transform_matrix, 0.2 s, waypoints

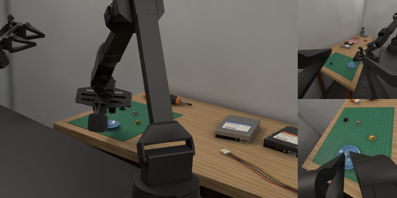R 344 5 56, 57 45 -69, 61 -79 -1, 10. L 266 237 237, 55 -83 -10, -82 -53 -20, 66. Camera -571 -1003 534, 70 65 -31, 69 -72 4
right matrix: 0.552 0.613 0.566 0.344 0.419 -0.790 0.447 0.005 0.721 -0.009 -0.693 0.056; gripper: 0.010
left matrix: -0.110 -0.825 0.554 0.266 -0.189 -0.530 -0.826 0.237 0.976 -0.196 -0.098 0.237; gripper: 0.066

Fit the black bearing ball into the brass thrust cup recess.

right matrix: 0.559 0.623 0.547 0.344 0.452 -0.782 0.429 0.011 0.695 0.008 -0.719 0.044
left matrix: -0.109 -0.825 0.555 0.266 -0.191 -0.531 -0.826 0.237 0.975 -0.196 -0.100 0.237
